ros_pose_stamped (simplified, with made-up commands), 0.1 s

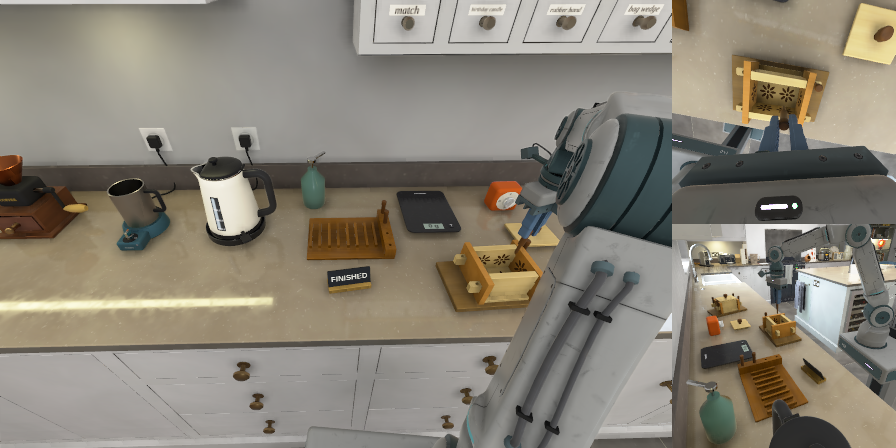R 514 -231 191, 0 1 -100, 39 -92 -1, 13. Base. Camera 7 156 623, 75 6 -65, 7 -100 0
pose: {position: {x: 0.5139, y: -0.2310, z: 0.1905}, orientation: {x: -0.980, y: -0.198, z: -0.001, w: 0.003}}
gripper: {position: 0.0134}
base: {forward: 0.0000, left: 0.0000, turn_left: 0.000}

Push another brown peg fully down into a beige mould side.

pose: {position: {x: 0.4913, y: -0.2778, z: 0.1804}, orientation: {x: -0.979, y: -0.202, z: -0.001, w: 0.003}}
gripper: {position: 0.0000}
